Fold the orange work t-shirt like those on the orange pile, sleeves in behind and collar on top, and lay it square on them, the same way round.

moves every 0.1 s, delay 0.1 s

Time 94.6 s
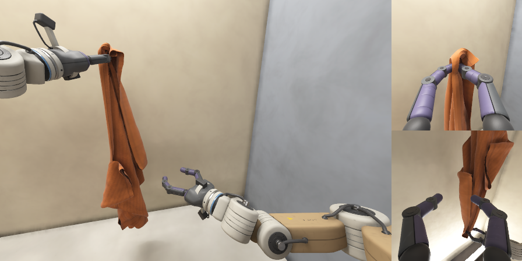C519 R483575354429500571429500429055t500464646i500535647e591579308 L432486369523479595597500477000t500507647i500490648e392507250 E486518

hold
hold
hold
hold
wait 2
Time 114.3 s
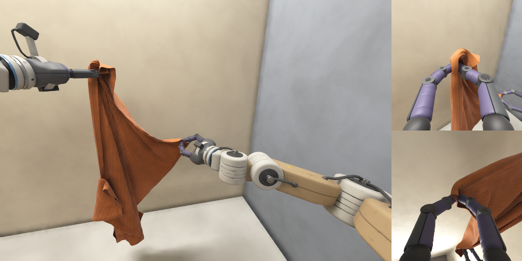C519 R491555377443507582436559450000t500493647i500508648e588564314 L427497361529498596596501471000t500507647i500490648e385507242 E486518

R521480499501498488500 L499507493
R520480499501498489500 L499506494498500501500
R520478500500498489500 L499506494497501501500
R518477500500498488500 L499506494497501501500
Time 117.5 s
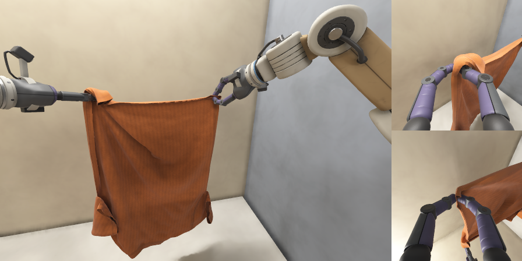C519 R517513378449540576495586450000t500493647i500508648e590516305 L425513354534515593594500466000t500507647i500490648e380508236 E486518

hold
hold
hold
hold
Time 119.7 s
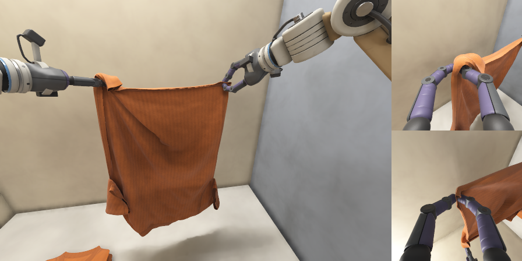C525 R528511376454540579491586451000t500493647i500508648e596513298 L435510359540515590591500459000t500507647i500490648e381505245 E490525

E528543
hold
hold
hold
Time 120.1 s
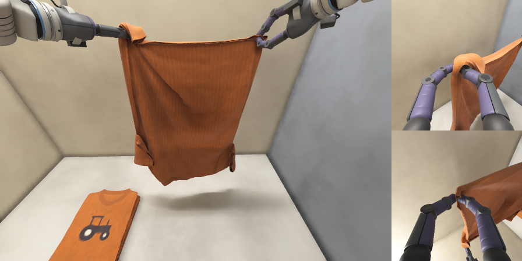C536 R546506373464540584485586452000t500493647i500508648e604509287 L451506367551515585586500448000t500507647i500490648e384501260 E497535

hold
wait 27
R500500496500500499500 L500501496499499501500
R500502494e500497499 L500504493498499501500
R500503491499500498500e502496496 L500507491498499501500
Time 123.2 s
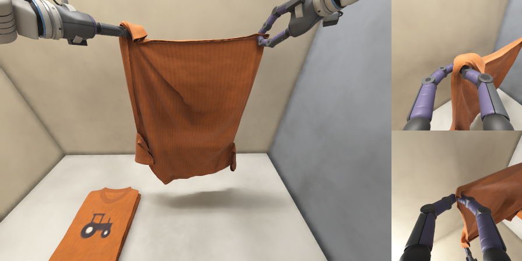C536 R547507372465541584485587452000t500493647i500508648e604509286 L452506367551517585586500449000t500507647i500490648e384501260 E497535

R499504489499500497500e501495496 L499510490497499502500
R499506487499500496500e501494495 L499513487496499502500
R499507486498500496500e502493494 L498515486495499503500
R499508486498500496500e501492493 L498516486495499503500
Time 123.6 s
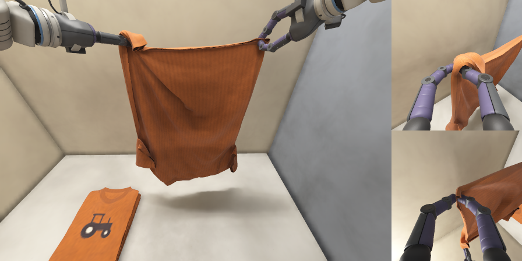C536 R546509369466543584489586451000t500493647i500508648e606507284 L451511363549521585586500450000t500507647i500490648e383500258 E497535

R499508486498500496500e501492493 L499517486495498503500
R499508485498500496500e500491493 L499517485495498503500
R499508485497500496500e500490492 L499516485495498503500e496503499
R499508485497500496500e499490492 L499517485495499503500e495506501
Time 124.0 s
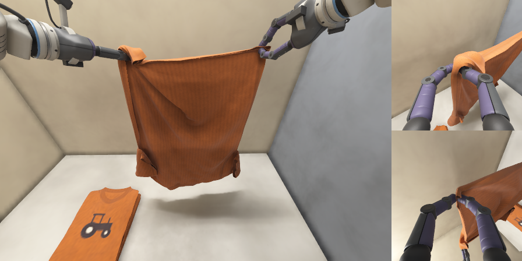C536 R546514363470548582494585448000t500493647i500508648e607503280 L450520357546530584588500452000t500507647i500490648e382500256 E497535

R498508485498500495500e498491492 L499518485495499503500
R498508485498500495500e498491492 L499516485495499502500
R499508486498500496500e498491492 L499515486495498502500
R500506487498500497500e498492494 L500514487496498503500
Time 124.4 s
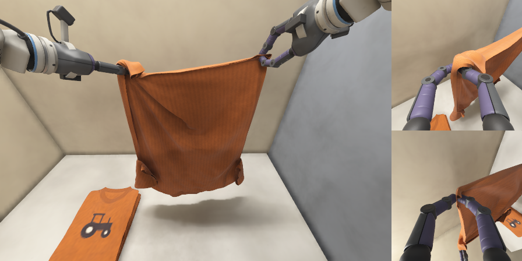C536 R545517357473552581500584446000t500493647i500508648e607499276 L450527352543537582589500454000t500507647i500490648e380501254 E497535

R500505489498500497500e498494496 L500512489497499503500
R500504491499500497500e497494496 L500509492497499502500
R500503493499500498500e497495497 L500506493
L500502495
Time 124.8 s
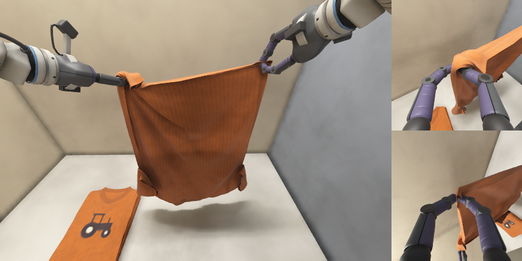C536 R545520354475555580503583444000t500493647i500508648e607496274 L450533348540542581589500455000t500507647i500490648e380501254 E497535

R500499497 L500499497499500500500
hold
hold
hold
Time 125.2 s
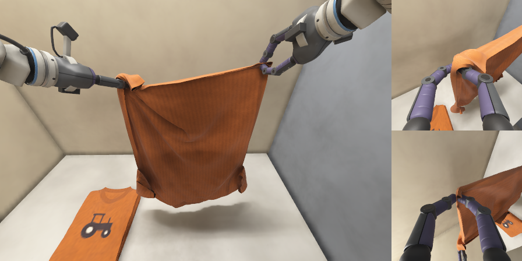C536 R545521353475555580503583444000t500493647i500508648e607496273 L450534347540543581589500455000t500507647i500490648e380500253 E497535

hold
hold
hold
hold
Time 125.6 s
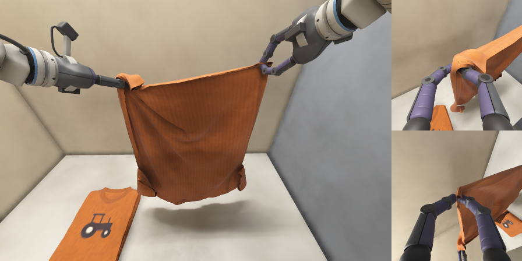C536 R545521353475555580503583444000t500493647i500508648e607496273 L450534347540543581589500455000t500507647i500490648e380500253 E497535

B498500500
B492500500
B482500500
B472501500
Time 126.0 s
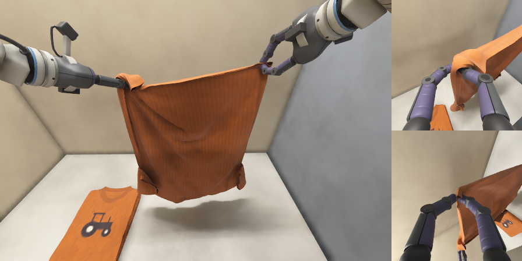C536 R545521353475555579503582443000t500493647i500508648e607496272 L450534347540543581589500455000t500507647i500490648e380500252 E497535

B462501500
B453501500
B446501500
B440502500
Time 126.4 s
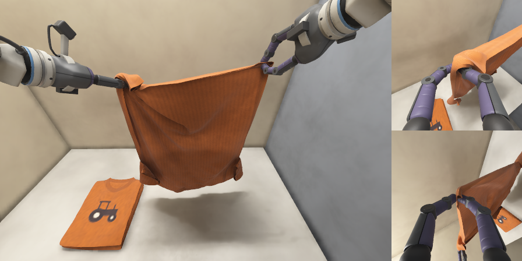C536 R545521352475555580503583444000t500493647i500508648e607495274 L450533346540543581589500455000t500507647i500490648e379500255 E497535

L500500501 B435502501
B431502501
B430502500
B430502500
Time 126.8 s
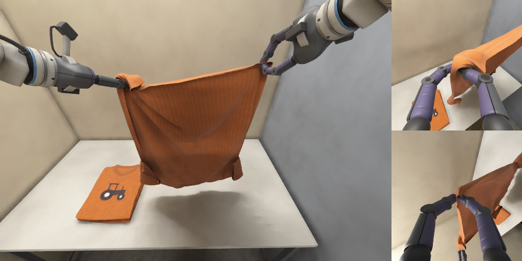C536 R545521353475555580503583444000t500493647i500508648e607496276 L450534347540543581589500455000t500507647i500490648e380500256 E497535

B432501500
B435501500
B440502500
B447502501
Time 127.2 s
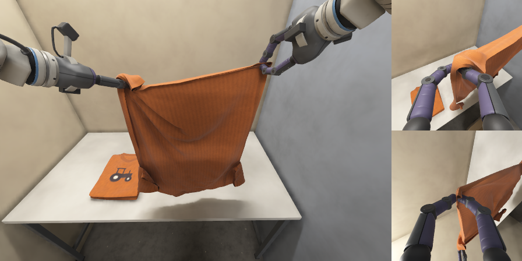C536 R545521353475555580503583444000t500493647i500508648e607496277 L450534348540543581589500455000t500507647i500490648e380501258 E497535

B456501501
B464501500
R501500502 B473501500
B483500500
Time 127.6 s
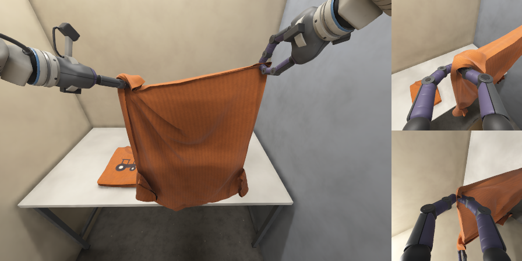C536 R545521354475555580503583444000t500493647i500508648e607496276 L450534348540543581589500455000t500507647i500490648e380501257 E497535

hold
hold
hold
hold
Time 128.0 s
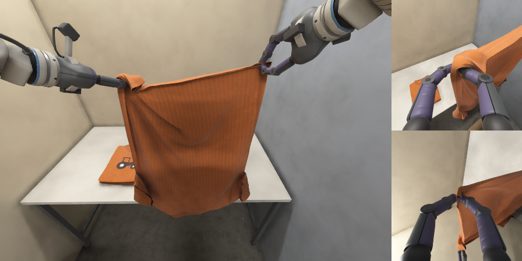C536 R545521354475555580503583444000t500493647i500508648e607496274 L450534348540543581589500455000t500507647i500490648e380501254 E497535

hold
R500497495 L500497495
hold
hold
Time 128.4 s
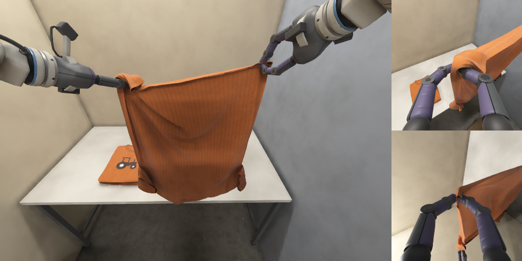C536 R545521353475555580503583444000t500493647i500508648e607496273 L450534347540543581589500455000t500507647i500490648e380501253 E497535

R501500500
hold
hold
hold
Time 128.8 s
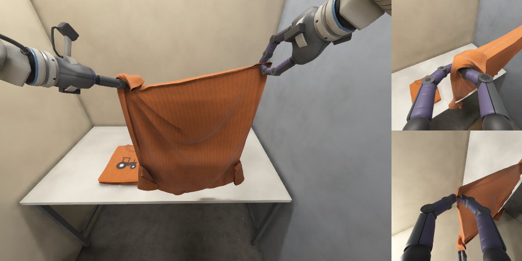C536 R545521353475555580503583444000t500493647i500508648e607496273 L450534348540543581589500455000t500507647i500490648e380501253 E497535

hold
hold
hold
hold
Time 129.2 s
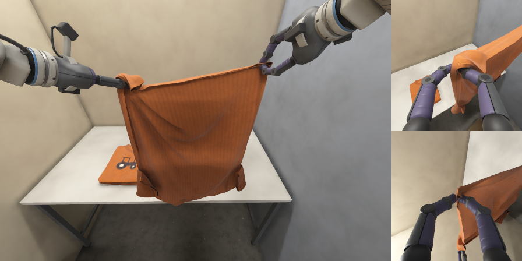C536 R545521353475555580503583444000t500493647i500508648e607496273 L450534348540543581589500455000t500507647i500490648e380501254 E497535

hold
hold
R500499498 L501499498
R500501498e499505504 L501501498e500506504
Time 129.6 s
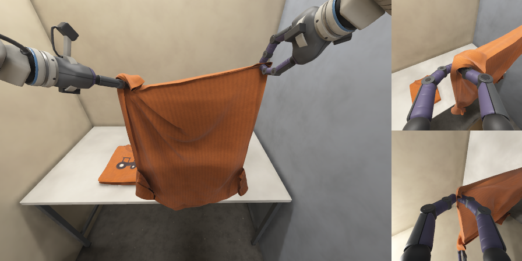C536 R545521353475555580503583444000t500493647i500508648e607496273 L450534348540543581589500455000t500507647i500490648e380501254 E497535

R500505498e499511506 L500505498e498513506
R501509498e499515506 L500509499e497518506
R501511499e499517505 L500512499e498520506
R500515498e498520505 L500514498e498523505
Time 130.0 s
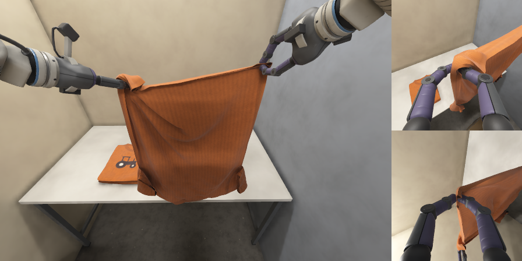C536 R545521353475555580503583444000t500493647i500508648e607496275 L450534348540543581589500455000t500507647i500490648e379502255 E497535

R500518498e498524505 L500518498e498526505
R500520498e499526506 L500520498e499528506
R500523498e500527506 L500524498e498530507
R501525498e500527506 L500525498e498529507
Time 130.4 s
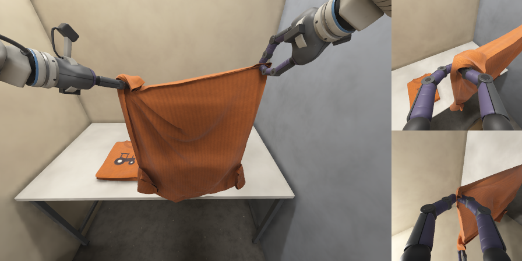C536 R545522353475555580503583444000t500493647i500508648e607497276 L450534347540543581589500455000t500507647i500490648e378504257 E497535

R501522499e500525505 L501521499e499526505
R501520499e499523504 L501519498e500525504
R500519498e499523503 L500519498e500525504
R500519498e498523504 L500519498e500525504
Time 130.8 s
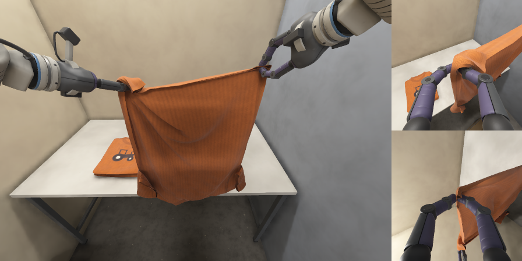C536 R545523353475555580503583444000t500493647i500508648e607499278 L450536347540543581590500455000t500507647i500490648e377507258 E497535

R500520498e499524504 L500520498e500524504
R500519498e499523503 L501519499e500524504
R501520498e499523503 L501520499e500524504
R501519498e499523503 L501518498e500523504
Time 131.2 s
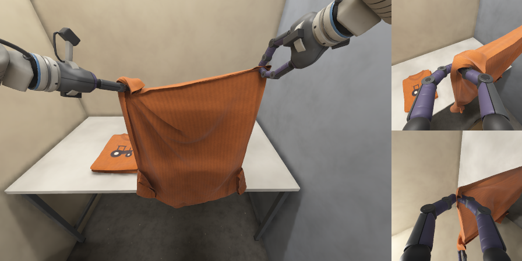C536 R545523353475555580503583444000t500493647i500508648e607500278 L450536347540543581589500455000t500507647i500490648e377508259 E497535

R501519499e499523503 L500518498e500524503
R500519499e498523503 L500520499e500525504
R500519498e498523504 L500520499e500524504
R500519498e499523504 L500519498e500523504
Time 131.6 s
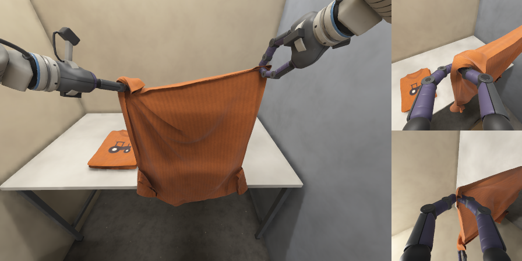C536 R545523353475555580503583444000t500493647i500508648e607501279 L450536347540543581589500455000t500507647i500490648e376509260 E497535

R500518499e499522503 L500517498e500522503
R501519499e499522503 L500518498e500523504
R501519498e499522503 L500519499e500523504
R501519498e499522503 L501519499e501523504
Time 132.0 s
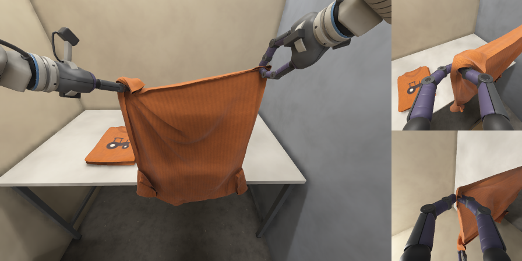C536 R545523352475555580503583444000t500493647i500508648e607502280 L450536347540543581590500455000t500507647i500490648e376511260 E497535

R500518498e499522502 L501518499e501523504
R500520499e499523503 L500520498e500525504
R500520499e499522503 L500521498e500525504
R500519498e499521502 L500520498e500524504
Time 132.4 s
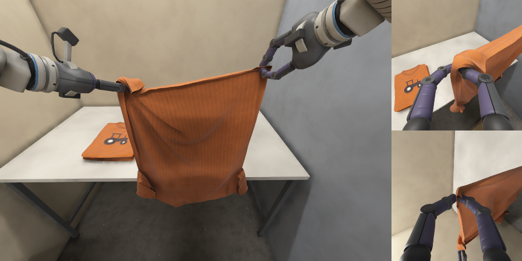C536 R545523352475555580503583444000t500493647i500508648e607502280 L450536346540543581590500455000t500507647i500490648e376512261 E497535

R501519498e499521501 L500518499e501523504
R501520498e499522502 L500519499e501524504
R501521499e500522502 L501521499e500525505
R500519499e499520502 L501519498e500524505
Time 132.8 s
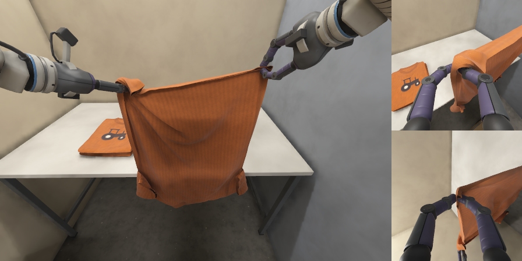C536 R545523351475555580503583444000t500493647i500508648e607502279 L450536345540543581590500455000t500507647i500490648e376513261 E497535

R500518499e499519501 L500517498e500522504
R500518498e499520502 L500518499e500522504
R501517498e499520502 L500517499e501522504
R501519499e500521502 L500518499e501524505
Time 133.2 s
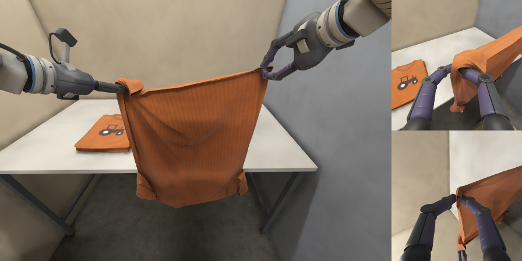C536 R545523350475555580503583444000t500493647i500508648e607502279 L450536345540543581590500455000t500507647i500490648e375514261 E497535

R501520499e500521502 L500519498e500524505
R500517499500500500500e499519501 L500518499e500522504
R500519498e499520501 L500519498e501524505
R500520498e500522502 L501520498e501525506
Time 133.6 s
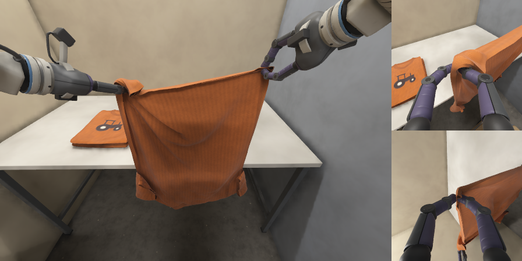C536 R545523349475555580503582444000t500493647i500508648e608501278 L450536343540543581590500455000t500507647i500490648e375515261 E497535

R501519498e500521502 L501519499e501525506
R501518499e500520502 L501519499e501525506
R501519498e500520502 L500518498e501525506
R500516498e499518501 L500515498e501523505
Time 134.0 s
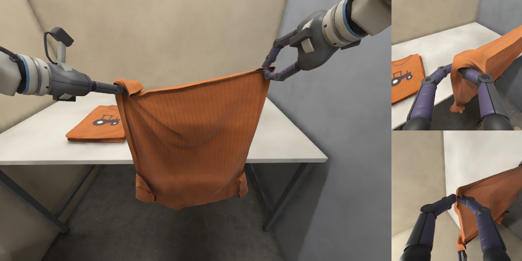C536 R545523348475555580503583444000t500493647i500508648e608501277 L450536342540543581589500455000t500507647i500490648e375517262 E497535

R500513498e498518501 L500513498e502522505
R500509499e498514501 L500509499e502518506
R501505499e499508501 L501505499e502512506
R501502498 Le501508505
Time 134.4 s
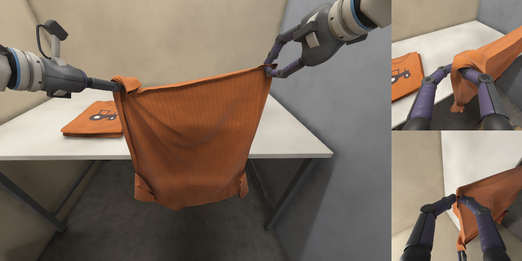C536 R545520346475555579503582444000t500493647i500508648e608500275 L450533341540543581590500455000t500507647i500490648e376518262 E497535

L500500498
hold
R500499499
hold
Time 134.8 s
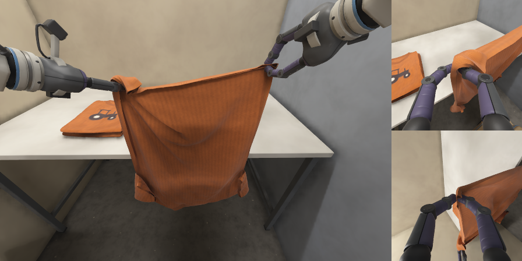C536 R545520346475555580503583444000t500493647i500508648e608500275 L450533340540543581589500455000t500507647i500490648e376519263 E497535

hold
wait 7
R501499499 L501499499
R503501501 L503501501
R506503505e504502499 L506502504
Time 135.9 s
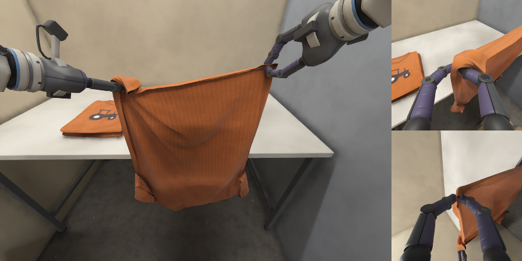C536 R545521346475555579503582444000t500493647i500508648e608500275 L450533340540543581589500455000t500507647i500490648e376519263 E497535

R509505509e506502497 L509504508
R511505511e508503496 L512506510
R513508514 L514508512
R515510516 L515509513
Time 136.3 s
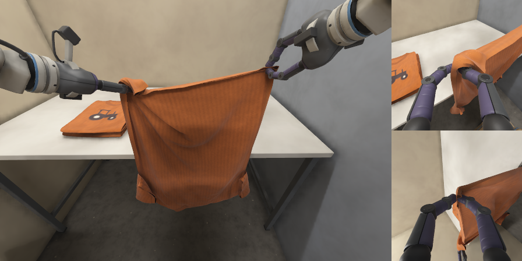C536 R548523350475556579503582443000t500493647i500508648e610501274 L453536344540543581589500455000t500507647i500490648e378520267 E497535

R514512517 L514510514
R513513518 L513512514
R510515518 L510513514
R508516519 L508514514
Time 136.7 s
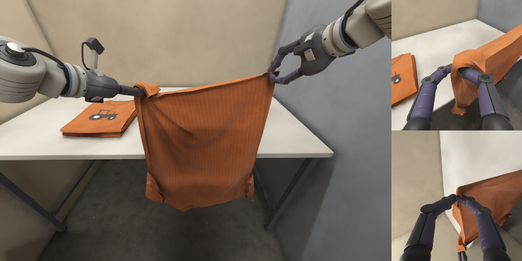C536 R554528358475556579503582443000t500493647i500508648e613506275 L459541350540543581590500455000t500507647i500490648e383522272 E497535

R505517518 L505514513
R503519518 L503515513
R502520518 L502516513
R502519518 L502516513
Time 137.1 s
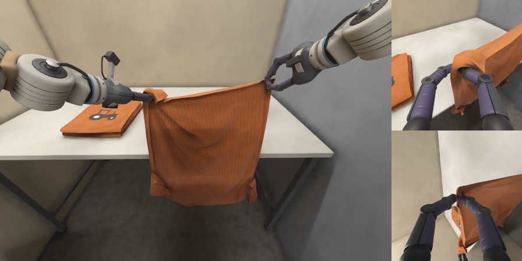C536 R557536366475556579503582443000t500493647i500508648e614512279 L462547357540543581590500455000t500507647i500490648e385526276 E497535

R502520518 L502516513
R502520517 L502516513
R502520518501500500500 L502516512
R501520518 L501516512
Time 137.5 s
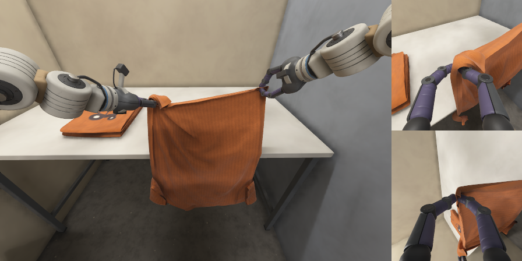C536 R558546374475556579503582443000t500493647i500508648e613517283 L463555363540543581589500455000t500507647i500490648e387531279 E497535

R501520517501500499500 L501516512500499499500
R501520516502499498500e494510509 L501517512499498499500
R500521515502499497500e493510509 L501517512499497498500
R500522515502499496500e491510510 L500517511498496498500
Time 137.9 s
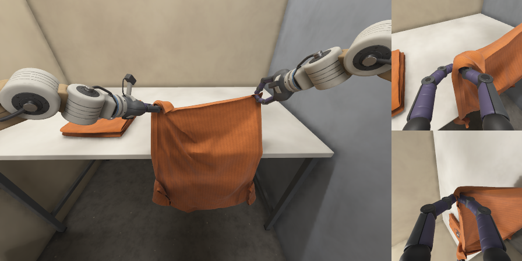C536 R558555383476555580505583444000t500493647i500508648e611522286 L464563369539544581590499457000t500507647i500490648e389536281 E497535

R499522515503499494500 L500518511498495497500
R499522514504499493500 L500517511498495497500
R499523514504499493500 L500518511497494497500
R499523514503499494500 L499518511497494497500
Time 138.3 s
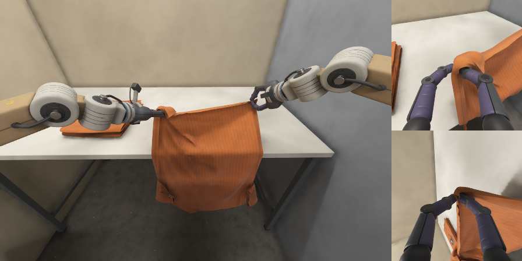C536 R558565390479554581512584447000t500493647i500508648e608526290 L464571374536545582593494463000t500507647i500490648e393540284 E497535

R499523514503499493500 L499519510497494496500
R499523514503499493500 L499518510497494496500
R498522513504499493500 L499518510497494497500
R499521512504499494500 L499516510497494497500
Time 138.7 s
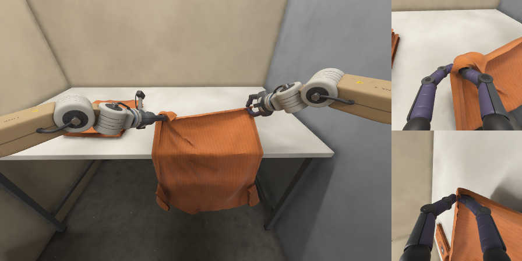C536 R558575396483553583522584451000t500493647i500508648e603531294 L463579379531547582595487471000t500507647i500490648e397545286 E497535

R499519511503499494500 L500515509498494497500
R499516509502499495500 L499512507498495498500
R499512507502499496500 L499510505498497498500
R500508505502500497500 L499506503499498498500
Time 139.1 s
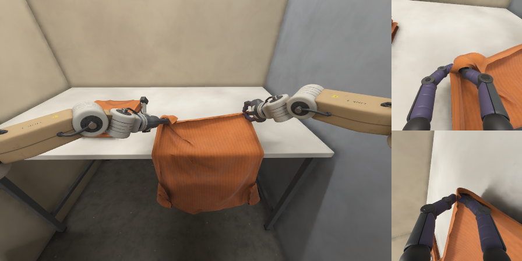C536 R557584402486551585530584454000t500493647i500508648e599536297 L463587384526549583596483480000t500507647i500490648e401548288 E497535

R499503502 L500503501500498499500
L500500500
hold
hold
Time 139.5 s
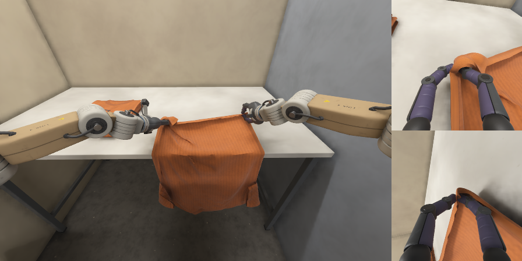C536 R557587403487550586532584456000t500493647i500508648e597538297 L463589385525550583597481482000t500507647i500490648e403549289 E497535

hold
hold
L499498499
hold
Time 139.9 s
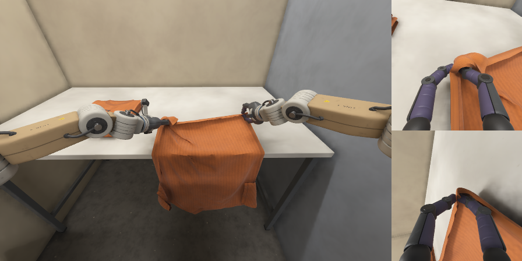C536 R557587403487550586532584456000t500493647i500508648e597538297 L463589385525550583597481482000t500507647i500490648e403549289 E497535

hold
L499499499
hold
hold
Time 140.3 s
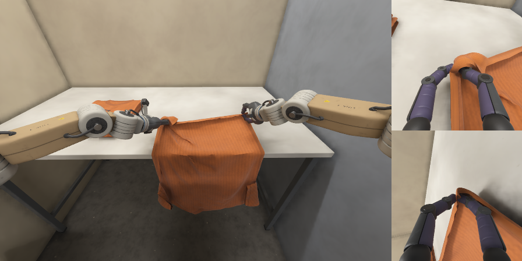C536 R557587403487550586532584456000t500493647i500508648e597538297 L463589385525550583597481482000t500507647i500490648e403549289 E497535

L500498499
hold
hold
hold
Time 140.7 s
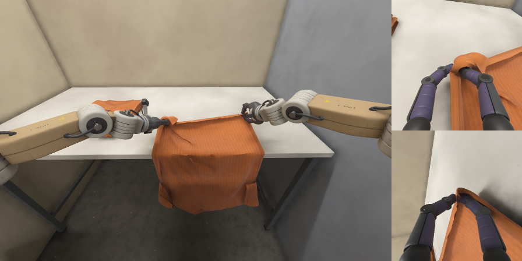C536 R557587403487550586532584456000t500493647i500508648e597538297 L463589385525550583597481482000t500507647i500490648e403549289 E497535

hold
hold
hold
hold
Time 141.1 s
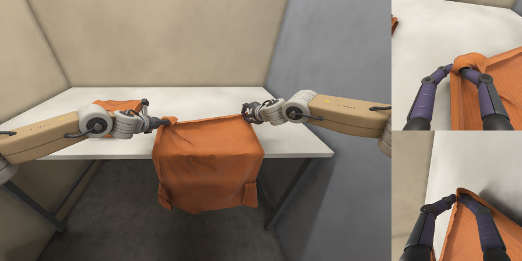C536 R557587403487550586532584456000t500493647i500508648e597538297 L463589385525550583597481482000t500507647i500490648e403549289 E497535

hold
hold
hold
hold
